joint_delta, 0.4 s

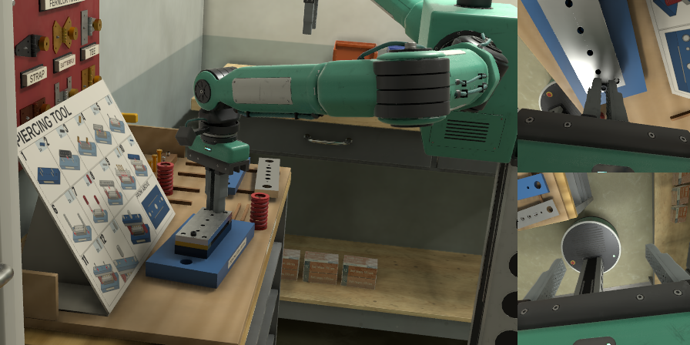R joints 119 51 -86 123 -60 101 -104, 410 -201 341, 0 0 -100, 0 -100 0, 110. L joints 112 74 -121 113 -88 79 -89, 497 429 93, -1 0 -100, 81 -59 0, 8. Torso joints 615. Base. Camera 253 1670 566, 13 -94 -31, -99 -16 6

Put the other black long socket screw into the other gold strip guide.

R500501500501499499500500 L488500514498501506027492 B500500500
